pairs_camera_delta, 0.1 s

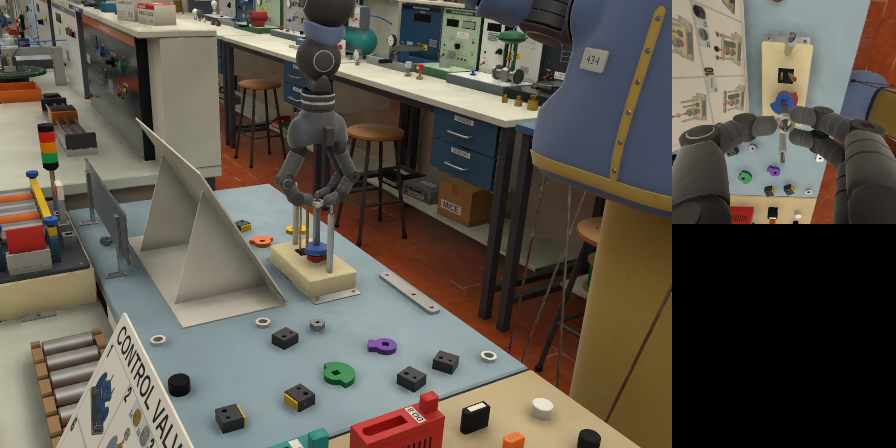R -36 -38 1208, -2 93 37, 87 -16 46, 13, tips 0 -20 158, 15 16 160, -15 17 160. Base. Camera 567, 3 -93 -37

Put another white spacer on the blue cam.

position x=-1 y=+5 z=+3 rotation rx=-0.1 ry=+0.0 rz=+0.1 grip=-13 thumb thumb_x=+0 thumb_y=+3 thumb_z=-1 index index_x=+0 index_y=-4 index_z=-2 middle middle_x=+0 middle_y=-4 middle_z=-2
